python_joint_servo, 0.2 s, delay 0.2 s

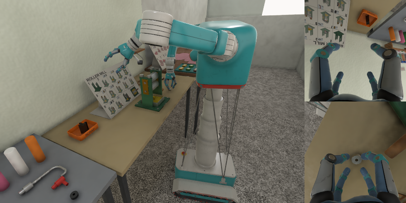R joints 69 58 -105 121 -120 57 -73, 319 -246 38, 1 1 -100, 94 -34 0, 40, tips 0 -27 123, 27 0 123, 0 27 123, -27 0 123. L joints 97 67 -85 121 -128 75 -134, 546 237 382, 77 10 -63, -53 66 -54, 96, tips 0 55 123, 55 0 123, 0 -55 123, -55 0 123. Torso joints 491. Base. Camera 152 1015 619, 22 -84 -49, -97 -22 -6
right.servo_j([1.197, 1.009, -1.829, 2.110, -2.091, 0.999, -1.282])
right.gripper.move(0.040)
right.move_thumb(0.000, -0.027, 0.123)
right.move_index(0.027, 0.000, 0.123)
right.move_middle(0.000, 0.027, 0.123)
right.move_ring(-0.027, 0.000, 0.123)
left.servo_j([1.693, 1.174, -1.490, 2.117, -2.240, 1.310, -2.347])
left.gripper.move(0.096)
left.move_thumb(0.000, 0.055, 0.123)
left.move_index(0.055, 0.000, 0.123)
left.move_middle(0.000, -0.055, 0.123)
left.move_ring(-0.055, 0.000, 0.123)
torso.move(0.491)
base.move(0.000, 0.000, 0.000)

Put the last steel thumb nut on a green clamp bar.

right.servo_j([1.188, 0.996, -1.830, 2.087, -2.093, 0.991, -1.293])
right.gripper.move(0.038)
right.move_thumb(0.000, -0.026, 0.122)
right.move_index(0.024, 0.000, 0.122)
right.move_middle(0.000, 0.024, 0.122)
right.move_ring(-0.025, 0.000, 0.122)
left.gripper.move(0.097)
left.move_ring(-0.056, 0.000, 0.123)
